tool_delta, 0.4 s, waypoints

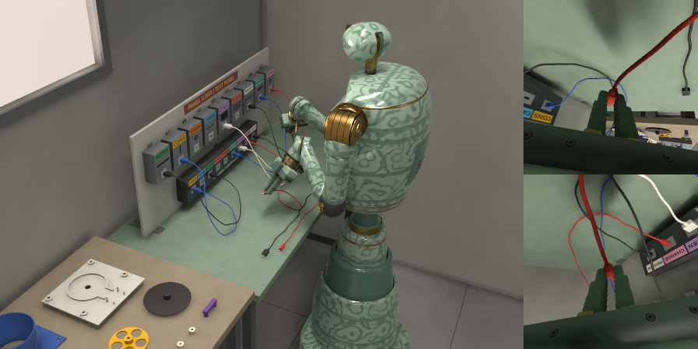R 122 1091 2209, -16 76 63, -97 1 -25, 11. L 30 1173 1854, -60 76 -26, 40 0 -92, 11. Base. Camera 1290, 0 51 86, 100 0 0

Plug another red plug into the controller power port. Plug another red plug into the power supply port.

R483546470479500475489 L540424468522501526489 B500500500
